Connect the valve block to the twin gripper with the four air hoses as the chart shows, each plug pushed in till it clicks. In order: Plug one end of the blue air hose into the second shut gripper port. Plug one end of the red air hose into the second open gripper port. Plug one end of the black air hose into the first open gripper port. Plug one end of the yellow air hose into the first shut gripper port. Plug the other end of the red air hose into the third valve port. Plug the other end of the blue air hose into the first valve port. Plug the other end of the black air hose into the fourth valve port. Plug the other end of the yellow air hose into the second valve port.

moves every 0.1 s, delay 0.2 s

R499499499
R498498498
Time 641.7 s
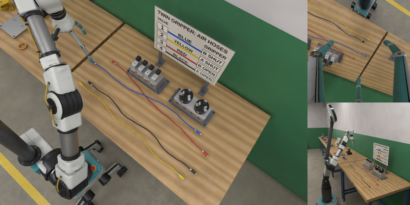C568 R413694396500600500425500566175t500404700i583548700m417548700e424664315

R498493498e496497501
R497487497e490492500
R497481497e479486499
R495474496501500499500e467481499
R492462493502500498500e463477497
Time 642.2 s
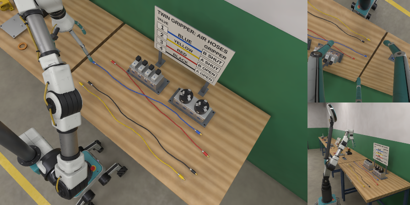C568 R413692395500600500425500566175t500404700i583548700m417548700e421662314

R487449487504500497500e466469491
R484443483504500496500e474464486
R484444482504500496500e479462484
R486449484503500497500e484463486
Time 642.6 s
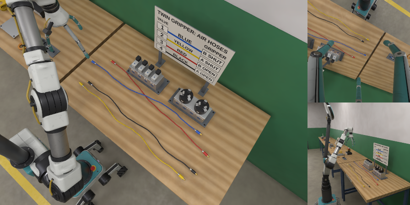C568 R410680393501600502425499566175t500404700i583548700m417548700e411652311

R487450485503500497500e485463486
R488452486503500497500e487464487
R488453487e488464488
R489454487502500498500e489465489
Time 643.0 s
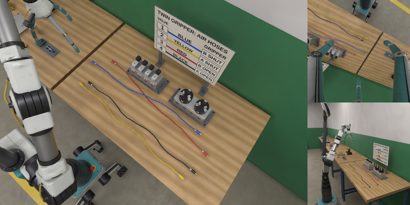C568 R406664389505600507425499566175t500404700i583548700m417548700e406640306

R489456489502500498500e489465490
R490457489502500498500e490465490
R490456490502500498500e491465491
R491457490501500498500e492465491
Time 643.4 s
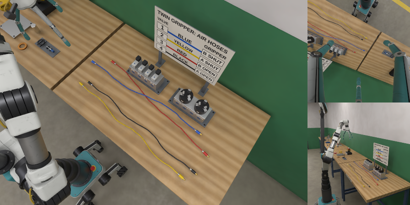C568 R403650385507599510425499566175t500404700i583548700m417548700e402628302

R492459491501500498500e493466492
R493460492e493466493
R493461493501500499500e494467494
R493461494501500499500e494467495
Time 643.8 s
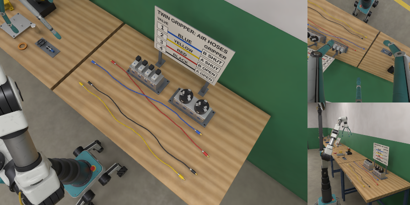C568 R401637382509599512425499566175t500404700i583548700m417548700e399617299

R494460494e495467495
R495462494e496467496
R495464495500500499500e497468497
R496469496e500466496
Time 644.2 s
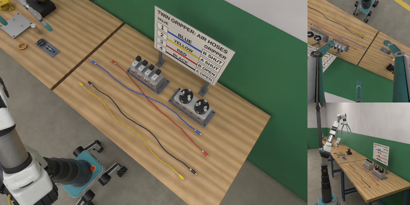C568 R399625381510599513425499566175t500404700i583548700m417548700e397607298

R497475498500500499500e502470496
R498482498e503479497
Re502489498
hold
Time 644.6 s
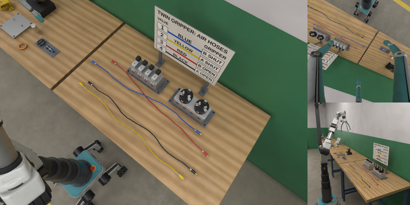C568 R399616380511599513425500566175t500404700i583548700m417548700e398597296

hold
R498498499
hold
hold
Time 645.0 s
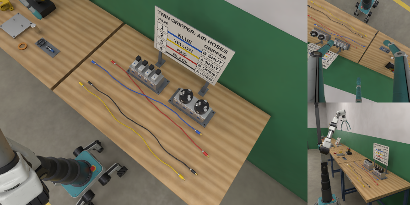C568 R399614380511598513425500566175t500404700i583548700m417548700e398596296

hold
R503500498501497501500t500503500i498499500m502499500
R509500497502494504500t500508500i493496500m507496500
R519501494504487507500t500512500i490494500m510494500e554481473
R529503492506480511500t500511500i490495500m510495500e578484468
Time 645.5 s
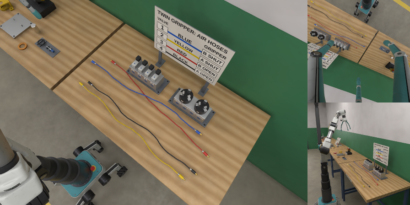C568 R399614380511598514424499565175t500406700i581547700m419547700e400594294

R538505490508474514500t500511500i491495500m509495500e597493467
R544506489509470516500t500511500i491495500m509495500e599504470
R547507488510468516500t500511500i491494500m509494500e595514473
R548509489511468516500t500511500i491494500m509494500e586522477
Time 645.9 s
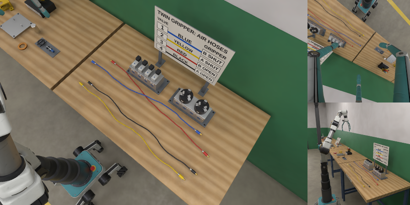C568 R407615379496598520413487547143t500423700i568539700m432539700e426591285

R550512489512468515500t500511500i490494500m509494500e580529480
R552515489512468515500t500511500i490495500m510495500e573535484
R556519488512468514500t500511500i490495500m510495500e568540486
R560524487513468513500t500511500i490494500m510495500e563544489
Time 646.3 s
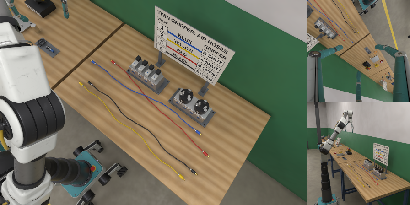C568 R421618376472593525406468513113t500438700i555531700m445531700e451598278

R564529485513470512500t500511500i490494500m510494500e558547490
R566533483514472510500t500512500i490494500m510494500e553548491
R566536482513475508500t500512500i490494500m510494500e545546491
R565538481513478506500t500512500i489494500m510494500e539543490
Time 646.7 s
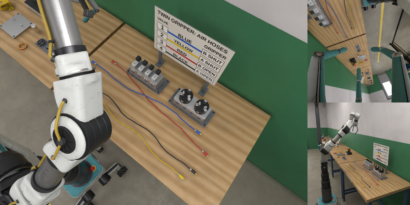C568 R439625372451584524413456477083t500453700i542524700m458524700e470612274

R563540481511482503500t500512500i489494500m511494500e533540489
R561542480510486501500t500506500i495497500m509495500e530537486
R559544479509490499500t500504500i495497500m505497500e528534483
R556546478508493497500t500504499i495497499m504498499e526531479
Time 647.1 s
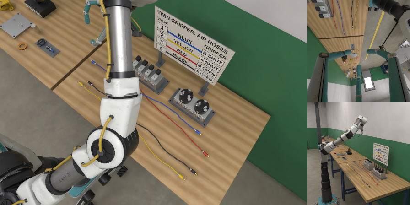C568 R459637366440577523425455452051t500470700i528516700m471517700e481624271

R555547478506496495500t500511497i487492496m511494496e523530476
R553548477505498494500t500499500i499500500m501500500e521528474
R551550477504501492500e520527470
R549551477503504490500e519526467
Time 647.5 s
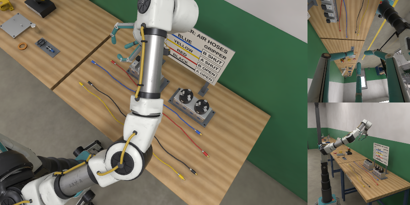C568 R478651360440576524428461443031t500478698i519511697m481511697e489634263

R548552477502506489500e516523464
R546552477501508487500i501500500m499500500
R545553477500510486500
R543554477499512485500
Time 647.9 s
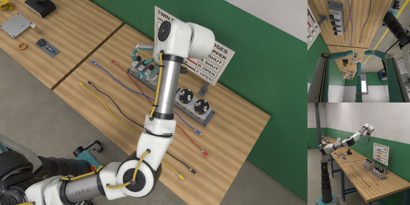C568 R494668353449581529422471444043t500472700i524514700m476514700e495641252

R542555477498513483500
R540555477497514482500e506518460
R539556477496516481500
R537557477496517480500
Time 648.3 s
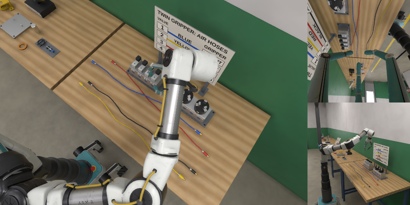C568 R510685347466588534412483455044t500472700i524514700m476514700e498648240

R536558478495519479500
R535559479494519478500
R534559479493521477500e501516478
R533560480491521476500
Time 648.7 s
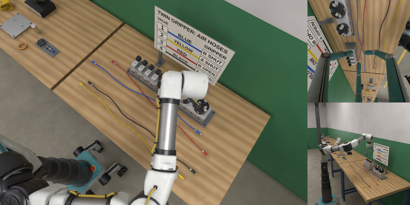C568 R524704340491594533404501472044t500471700i524514700m476514700e499653230

R532561480491522475500
R532562481490523475500
R531562482489524475500
R530562482489525474500
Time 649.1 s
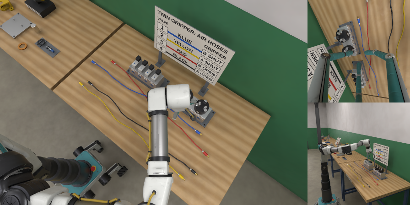C568 R537723333522595523403524494044t500471700i524514700m475514700e499658227

R529561483488525474500e504522535
R528560484488525474500
R528559485487524475500
R526557486487523476500
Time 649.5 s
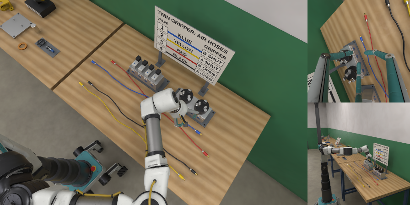C568 R549743326549587501414548514044t500471700i524514700m475514700e501665237

R522555489489520480500
R516552492492515484500
R509543495
R503534496
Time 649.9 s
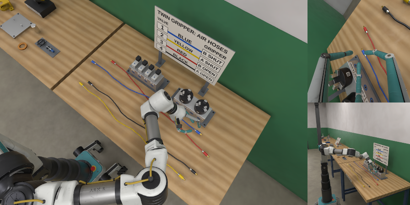C568 R558760320565572477432569525044t500471700i524514700m475514700e500675253

R500521497
R499511499
R499504500500500499500
hold
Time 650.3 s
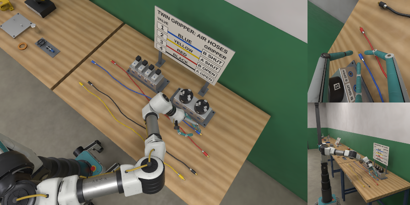C568 R561770318568567471438574526044t500471700i524514700m475514700e499681257

R498499500
hold
hold
hold
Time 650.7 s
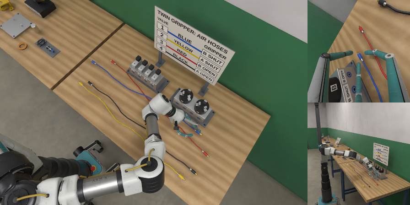C568 R561771319569567471439574526044t500471700i524514700m475514700e499681258

hold
R497497500
Re499497501
hold
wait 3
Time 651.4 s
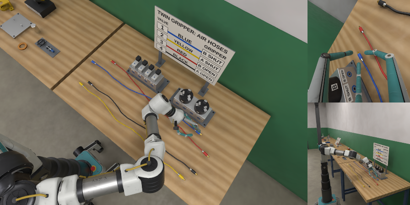C568 R560771319569567471438574526044t500471700i524514700m475514700e499680258

hold
R502501500t500504500i497498500m503498500
R506505501500499500500t500505500i496497500m504497500
R512512503500497500500t500501500i499499500m501499500
R515517504500496500500t500505498i493496498m507496498
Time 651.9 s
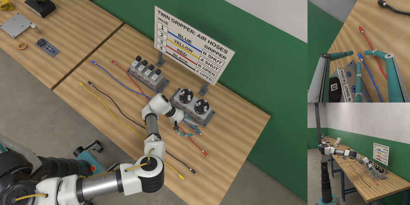C568 R561772319569567471438574526037t500475700i522512700m478513699e498681258

R513520503t500502500i498500500m502499500
R509519501t500503499i496498499m504498499
R505515500t500499501i500500501m500500501
R502511499t500503501i498499501m502499501
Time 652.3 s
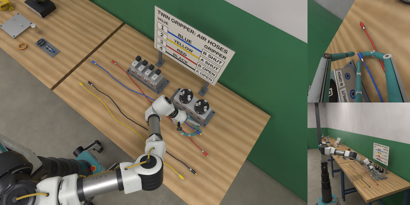C568 R565777320569567473437574524030t500478699i518511699m482510699e498684260

R500506499
Rt500502500i497500500m503500500
Rt500501500i500503501m500503501
Ri500504501m500504501
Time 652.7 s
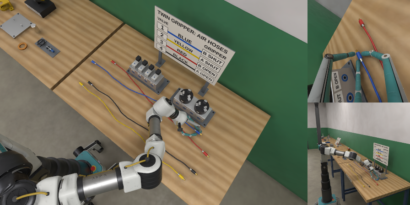C568 R566780320570567474438574524022t500481700i516506699m484506699e497686261

Ri501505501m499505501
Rt500505500i496502501m504501501
Ri496501501
Rt500505500i496501501m504501501
Rt500502499i498502500m502502500
Rt500505498i493499498m507499498
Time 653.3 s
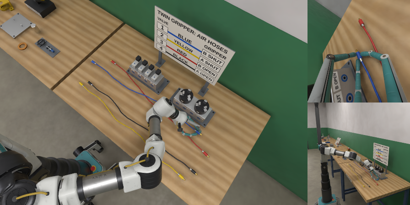C568 R566780320570567474438574524015t500486700i513504699m487504699e497686261

Rt500509496i488496495m512496495
R498498499t500508497
R497491500i488497496
R496483500t500506498
R496474501i488496496
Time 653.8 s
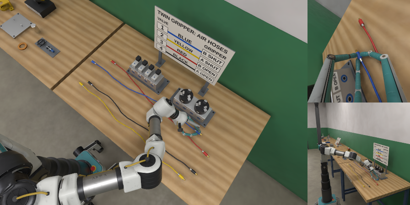C568 R566780320570567474438574524011t500489698i512504698m488503698e497686260

R496474501t500504499m512497496
R497480501
R497488501t500503499
R498493501i487496495
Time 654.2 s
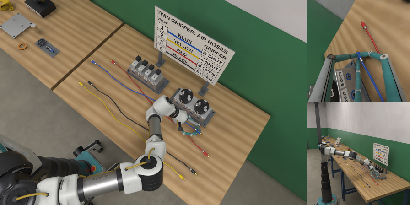C568 R566774320570567474437574524010t500490698i512504698m489504698e498683259

hold
hold
hold
R497497500500498500500
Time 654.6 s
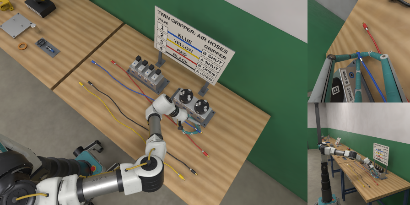C568 R565772320570567474437574524010t500490698i512504698m489504698e498682258

R496495500500494500500e502493491
R493491499500489499500t500503500
R490488499500484499500m512497496
R487486498500479499500i486496495e506494459
R485486499501476499500e505499451
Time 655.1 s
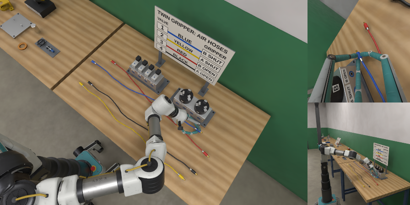C568 R565771321571567479436575520010t500490698i512504698m489504698e499679254

R485488498501475499500e504501450
R485491499501474499500i487497496e502501452
R484494499501474499500e499505450
R484496500501474499500i486497495e497507451
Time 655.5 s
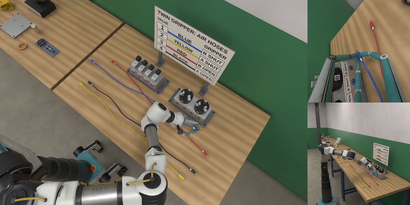C568 R561767322575566497434575504010t500490698i512504698m489504698e501679240

R485496500501474499500e495507451
R485497499501473498500t500502499m513497496e494504454
R486497500501473498500
R486498499501473498500
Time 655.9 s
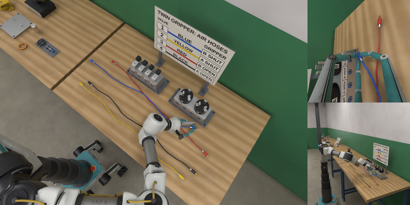C568 R557766323573565518436576486010t500491698i512505699m489505698e500680225

R486498499501474499500
R486498499500474499500
R486498500500474499500
R486498501501473499500
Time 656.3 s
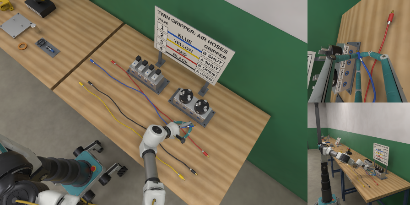C568 R552766324567564539444577470010t500491698i512505699m489505698e498680213

R487498501501473499500
R488498500501474499500i486497495
R489498500501475499500
R491499502501477499500
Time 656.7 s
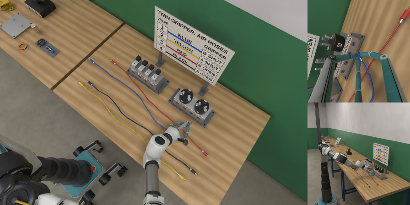C568 R548766325554563556455578456010t500491698i512505698m489505698e495679204

R497504506501480499500m514497495
R504509510500484499500
R508512514500487500500
R510512515500490500500i486497495
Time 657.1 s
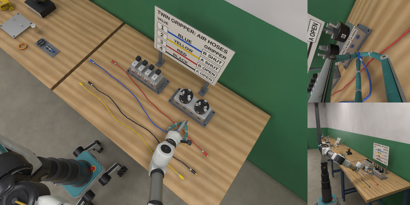C568 R545766327540562568468578447010t500491698i512505698m489505698e494680201

R508509512
R507504509
R504500506m514498495
R502498505
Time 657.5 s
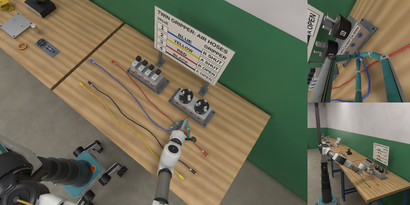C568 R548771331533562571473578444010t500491698i512505698m489505698e495682206

Rt500501500
hold
hold
hold
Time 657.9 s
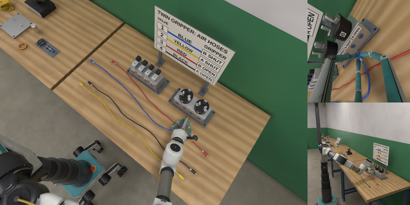C568 R549771333532562571474578444010t500491698i512505698m489505698e496682207

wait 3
R501497503501500499500
R504497507
R506496510501499498500
R507496512502499498500
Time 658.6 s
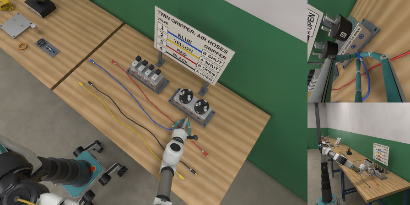C568 R550771334533561572474579444010t500491698i512505698m489505698e496683207

R506496512
R506497510
R505496509
R505497508
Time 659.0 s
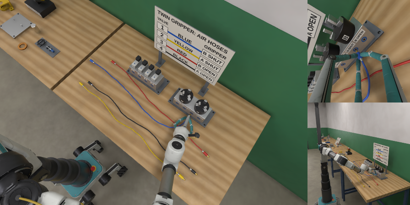C568 R552770337533560573476580445010t500491698i512505698m489505698e496685210

R504496508
R504496507m514498495
hold
hold
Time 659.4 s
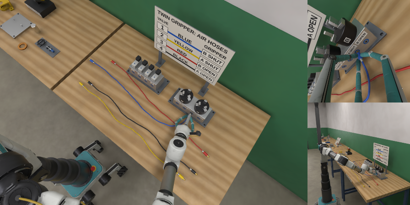C568 R554770339533560573476580446010t500491698i511506698m488506699e497685212

hold
hold
Ri487495495
Ri493497498m508498498
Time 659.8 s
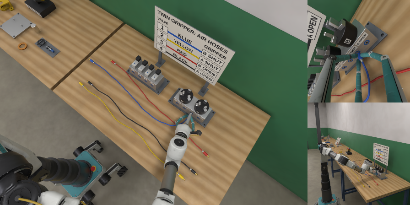C568 R554770340533560573476580445010t500491698i511506698m488506698e497685213

Ri500500501m500500501
Rt500499500i501500500m499500500
Rt500498500i501500499m499501499
Rt500497500i502501499m499501499
Rt500497500i502501500m498501500
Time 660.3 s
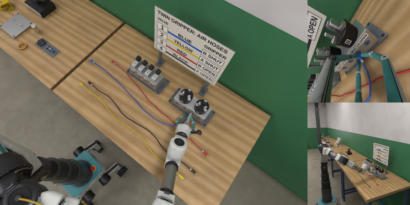C568 R554770340533560573476580446014t500490698i512507698m486507699e497685213

Rt500497500i502501500
Rt500496500m499501500
R498498499500501500500t500495501i501500501
R496499498500503500500i501500501
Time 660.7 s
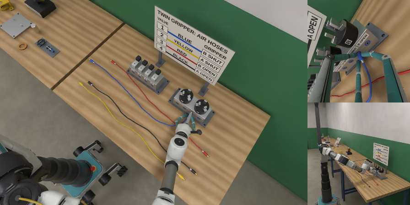C568 R554770340533560573476580446020t500486698i515509698m484508699e497685213

R494500497500505500500t500497501i501501501m500501501
R493501496501508499500
R492501495501510499500
R491501494502511499500e496513492
